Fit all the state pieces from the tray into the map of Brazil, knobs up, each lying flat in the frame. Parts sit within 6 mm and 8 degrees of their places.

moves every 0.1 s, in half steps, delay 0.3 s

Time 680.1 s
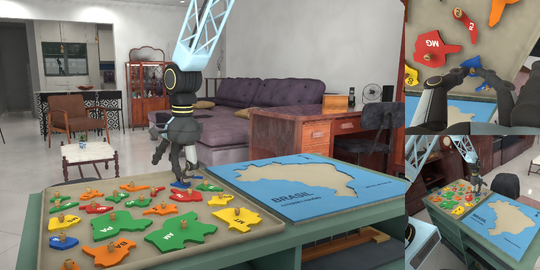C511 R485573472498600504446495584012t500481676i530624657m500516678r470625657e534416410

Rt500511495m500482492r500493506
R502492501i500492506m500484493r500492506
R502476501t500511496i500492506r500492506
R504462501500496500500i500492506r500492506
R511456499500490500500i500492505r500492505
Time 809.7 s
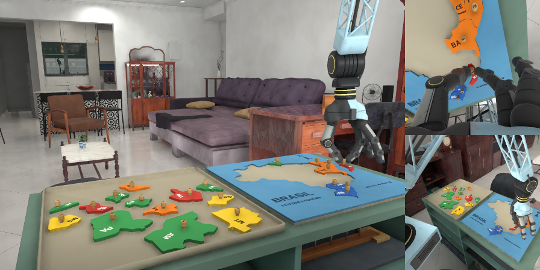C511 R608564486505600499599495486006t500484675i530594676m500513678r470595677e596397424

hold
hold
hold
R500516500
R501528498500502500500
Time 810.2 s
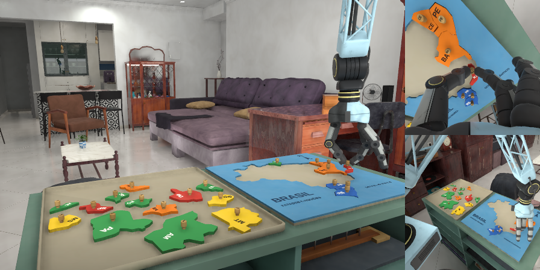C511 R612566487506600498589494454006t500484675i530594676m500513678r470594677e593400426

R500530500
R502524501
R502514501500498500500
R502508501500496500500
R506504502500492500500e512502502
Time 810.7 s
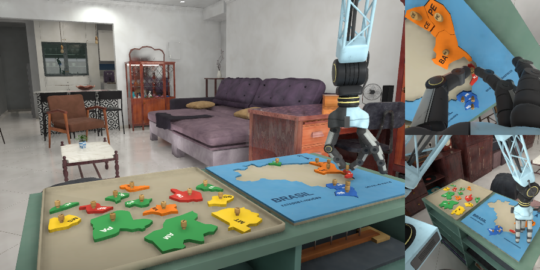C511 R612570487506600498588494454006t500484675i530594676m500513678r470594677e593403429

R508502500500490500500e514500502
Re508500500
R500500500500498500500
hold
hold
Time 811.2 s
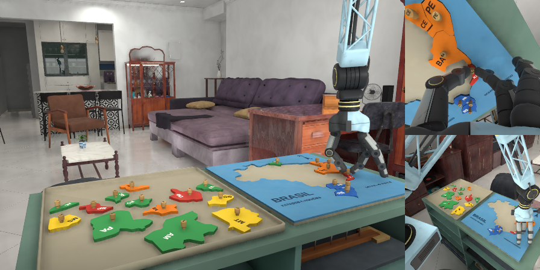C511 R614573487506600498591494459006t500484675i530594676m500513678r470594677e594404430

Rt500507497m500487494
Rt500502499m500495498
Rt500499500m500501500
hold
Rt500499500
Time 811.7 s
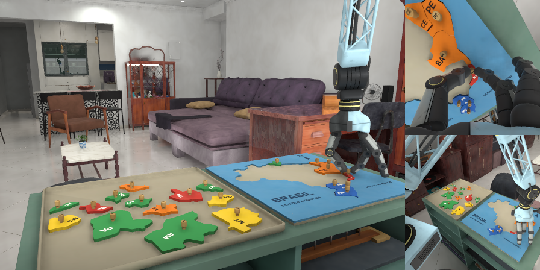C511 R614573487506600498591494459006t500484675i530594676m500514678r470594677e595404430

Rm500501500
Rt500497500i500502499m500503500r500502499
Rt500494500i500511495m500506500r500511494
Ri500517491r500517491
Rt500497501i500521488m500503500r500519489
